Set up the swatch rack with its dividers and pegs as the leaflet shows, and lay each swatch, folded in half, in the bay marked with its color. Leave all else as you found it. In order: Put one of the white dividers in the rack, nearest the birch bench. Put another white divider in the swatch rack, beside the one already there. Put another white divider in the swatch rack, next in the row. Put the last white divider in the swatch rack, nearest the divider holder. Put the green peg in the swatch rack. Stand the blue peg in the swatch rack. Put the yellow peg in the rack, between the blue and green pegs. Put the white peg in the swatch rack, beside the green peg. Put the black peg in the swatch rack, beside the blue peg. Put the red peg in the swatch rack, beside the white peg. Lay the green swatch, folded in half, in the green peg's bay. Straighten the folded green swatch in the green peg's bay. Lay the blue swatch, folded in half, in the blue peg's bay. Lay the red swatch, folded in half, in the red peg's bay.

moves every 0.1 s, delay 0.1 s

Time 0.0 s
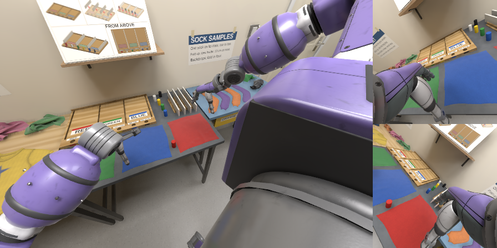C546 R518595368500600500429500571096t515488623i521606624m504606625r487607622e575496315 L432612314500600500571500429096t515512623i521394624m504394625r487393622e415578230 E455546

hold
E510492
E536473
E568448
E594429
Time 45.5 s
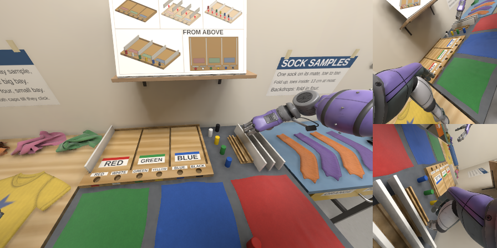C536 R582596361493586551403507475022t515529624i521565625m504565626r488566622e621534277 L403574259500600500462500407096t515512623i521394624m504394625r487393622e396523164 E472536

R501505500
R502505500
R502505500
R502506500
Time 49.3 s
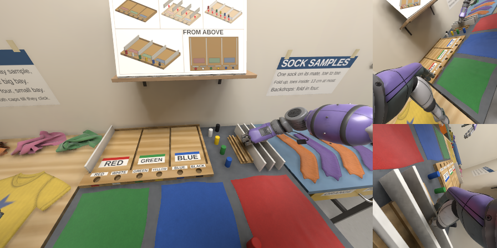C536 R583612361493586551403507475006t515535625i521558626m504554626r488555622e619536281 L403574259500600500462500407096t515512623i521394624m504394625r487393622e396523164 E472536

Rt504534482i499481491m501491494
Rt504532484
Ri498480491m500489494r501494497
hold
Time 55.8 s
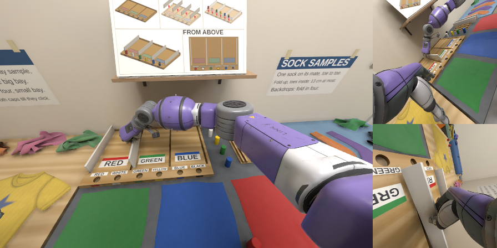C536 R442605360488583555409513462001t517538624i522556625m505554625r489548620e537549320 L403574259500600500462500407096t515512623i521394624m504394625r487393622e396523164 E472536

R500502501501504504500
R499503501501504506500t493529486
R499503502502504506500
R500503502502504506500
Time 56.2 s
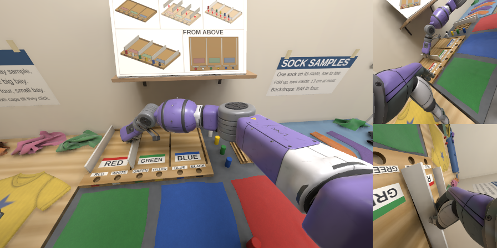C536 R442606361485581557406507466001t517538624i522556625m505554625r489548620e539551320 L403574259500600500462500407096t515512623i521394624m504394625r487393622e396523164 E472536

R500502501501503505500
R499501500500502503500
hold
hold
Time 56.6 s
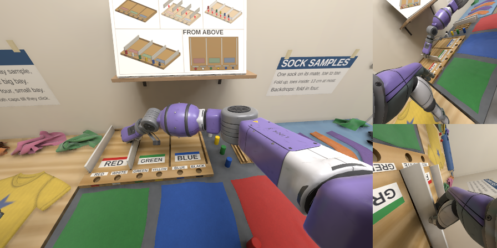C536 R441607361483579559404501470002t517538624i522555625m505554625r489548620e541553319 L403574259500600500462500407096t515512623i521394624m504394625r487393622e396523164 E472536

hold
R500501500501501500500
R500502500
R500502500500502500500
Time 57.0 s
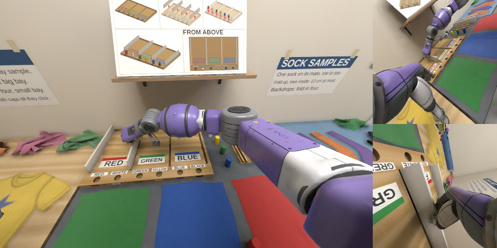C536 R441608361483579559404501471002t517538624i522555625m505554625r489548620e541554319 L403574259500600500462500407096t515512623i521394624m504394625r487393622e396523164 E472536

R500501500
hold
hold
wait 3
Rt492529486i497482492r501492495
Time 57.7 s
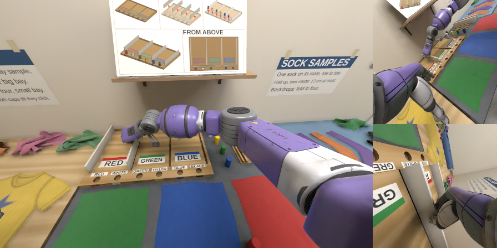C536 R441608361484579559404501473002t517538624i522555625m505554625r489548620e541554319 L403574259500600500462500407096t515512623i521394624m504394625r487393622e396523164 E472536

R501500501
hold
R501501501m500492496r500497498
R501502501
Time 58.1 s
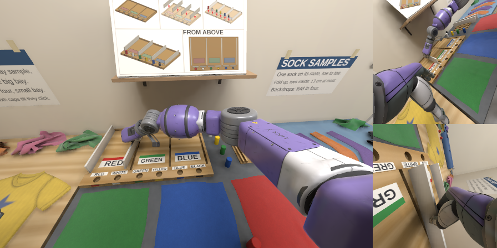C536 R441608361484579559404501473001t516538624i516556625m505553625r489545619e541554319 L403574259500600500462500407096t515512623i521394624m504394625r487393622e396523164 E472536

R501502502
R501503502
R500504501i503481491r501496497
R500504501
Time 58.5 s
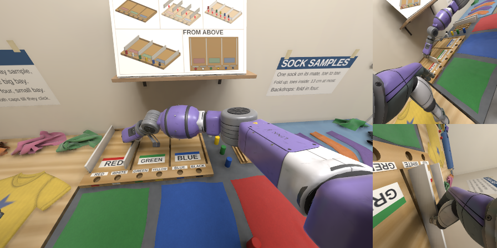C536 R442609362484579559404501473001t515538624i516556625m504553625r488546618e541554319 L403574259500600500462500407096t515512623i521394624m504394625r487393622e396523164 E472536

R500507501
R501508501t493530485i495483492r501495497
R500506500
R501504500
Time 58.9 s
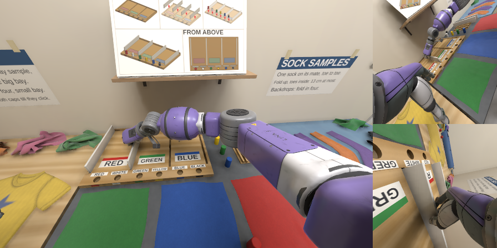C536 R442611362484579559404501473002t515537624i525555625m505553625r488548619e541556319 L403574259500600500462500407096t515512623i521394624m504394625r487393622e396523164 E472536

R500504501t496530485i499482492r501495497
R500505502
R500504502
R501505501r500496498
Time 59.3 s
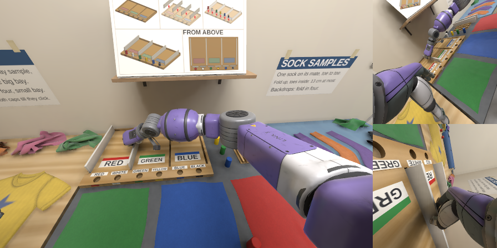C536 R441612362484579560404501473002t514537624i523556625m505553625r489549619e540556319 L403574259500600500462500407096t515512623i521394624m504394625r487393622e396523164 E472536

hold
hold
R501503501t497516494i497491496m500495498r501498499
R501501501t500499500i500499500m500499500r501500500
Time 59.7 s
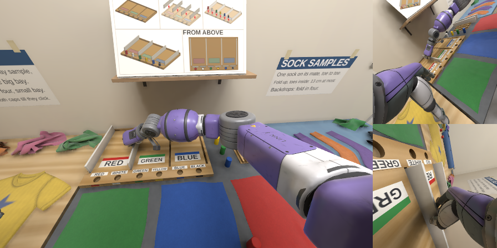C536 R441612362484578560404500473002t514537624i524556625m505554625r488549619e540557319 L403574259500600500462500407096t515512623i521394624m504394625r487393622e396523164 E472536

Ri501501500m500501500r500501500
R500501501t499499500i501501500m500502500r500502500
R500501501t499499500i500502500m500503500r500503500
Rt499498500i500502500m500503500r500504500
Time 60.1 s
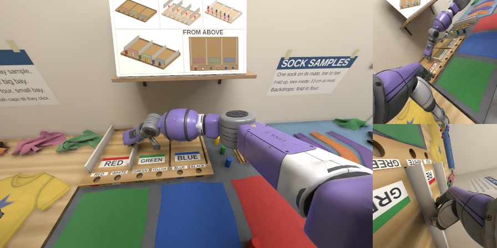C536 R442612362484579560404501473007t515535624i524558626m504555626r489550619e540556319 L403574259500600500462500407096t515512623i521394624m504394625r487393622e396523164 E472536

Rt500492500i500509500m500509500r500509501
Rt500493500i498508500r499513502
Rt501496500i498505500r499511502
Ri498500500
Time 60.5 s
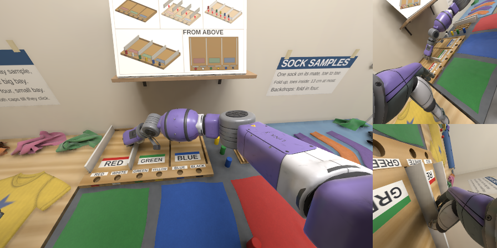C536 R442612362484579559404501473021t514528624i523566626m504564626r488561620e540556318 L403574259500600500462500407096t515512623i521394624m504394625r487393622e396523164 E472536

Ri498499500
Rr500501501
hold
hold
R500491500e501492502
